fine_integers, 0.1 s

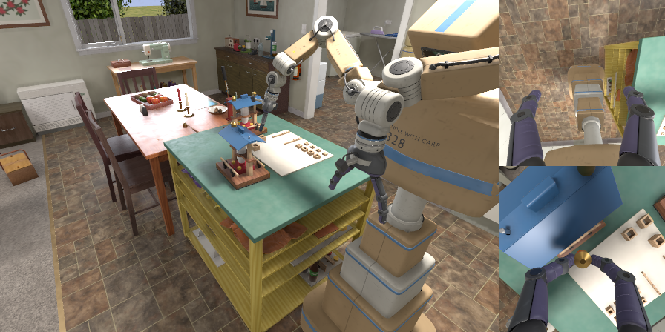R 218 -640 236, 20 -17 -96, -67 -75 0, 19, tips 0 -17 145, 0 18 146. L 408 41 344, 0 0 -100, 0 -100 0, 126, tips 0 75 146, 0 -74 147. Base. Camera 892 342 768, -44 -72 -53, -85 53 -2
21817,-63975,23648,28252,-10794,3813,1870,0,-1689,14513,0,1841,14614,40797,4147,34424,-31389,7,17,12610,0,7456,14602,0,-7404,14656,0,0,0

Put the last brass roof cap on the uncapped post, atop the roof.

25463,-61062,25968,28696,-9831,3850,402,0,755,13292,0,-1937,12538,40791,4166,34422,-31400,8,17,12610,0,7456,14602,0,-7404,14655,1,2,0
